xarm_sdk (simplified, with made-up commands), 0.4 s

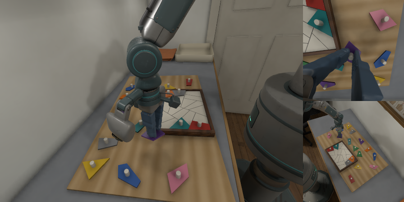R 426 375 80, 0 0 -100, -9 100 0, 12. Base. Camera 222 606 428, 52 -62 -59, -80 -59 -8
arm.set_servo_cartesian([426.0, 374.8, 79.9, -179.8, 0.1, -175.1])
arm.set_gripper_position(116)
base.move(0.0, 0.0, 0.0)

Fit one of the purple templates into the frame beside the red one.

arm.set_servo_cartesian([392.8, 303.7, 81.1, -179.9, -0.5, -136.6])
arm.set_gripper_position(80)
base.move(0.2, -0.2, 0.0)
